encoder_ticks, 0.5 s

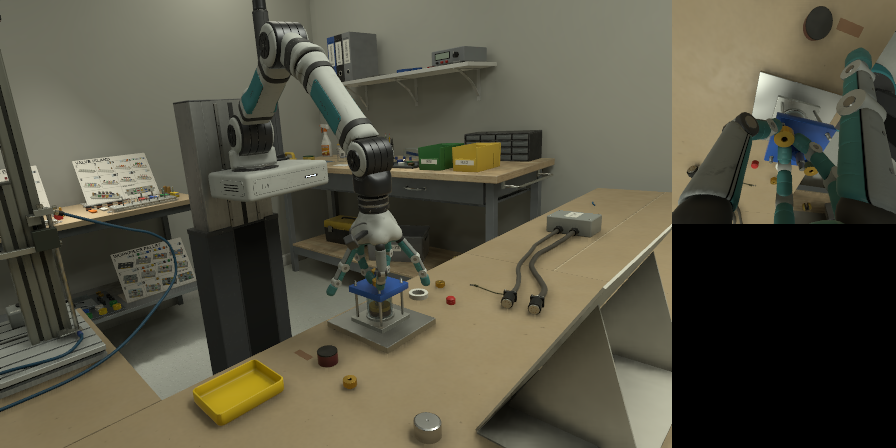R joints 16 49 84 3 50 -155, 642 -153 130, -4 5 -100, -74 67 7, 20, tips 0 -17 146, 99 -32 140, 11 15 146, -10 15 146, -89 -29 145. Torso joints 741. Camera 1165 -801 465, -68 70 -25, 73 68 -8
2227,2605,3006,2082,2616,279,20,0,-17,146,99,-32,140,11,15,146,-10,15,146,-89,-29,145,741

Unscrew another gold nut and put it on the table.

2230,2598,3000,2084,2629,322,5,0,-9,142,100,-32,140,7,8,142,-6,10,143,-89,-29,145,741
